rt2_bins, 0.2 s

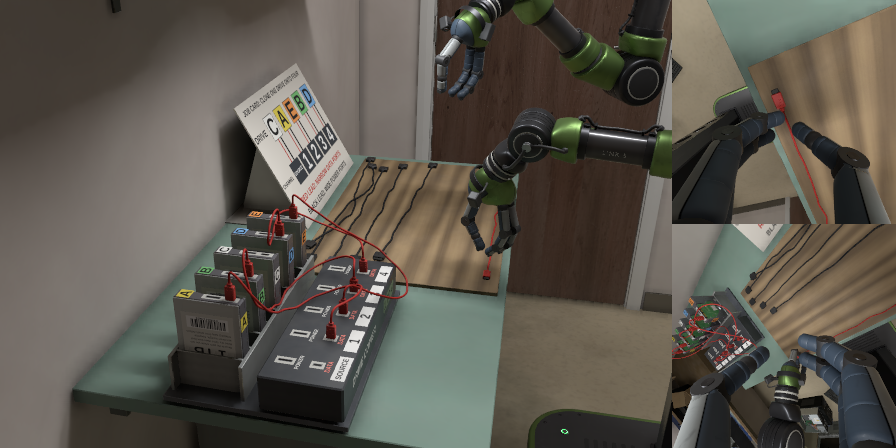R 468 26 323, 27 27 -92, -52 -77 -38, 31, tips 0 -25 146, 12 24 147, -12 24 147. L 369 166 63, -3 6 -100, 90 -44 -5, 13, tips 0 17 145, 12 -8 147, -12 -17 147. Base. Camera 330 1424 690, 23 -87 -43, -97 -25 -2

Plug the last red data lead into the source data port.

0 128 128 128 128 128 128 190 128 128 128 128 128 128 128 128 128 129 135 120 128 128 130 230 128 128 128 128 128 128 128 128 128 128 128 128
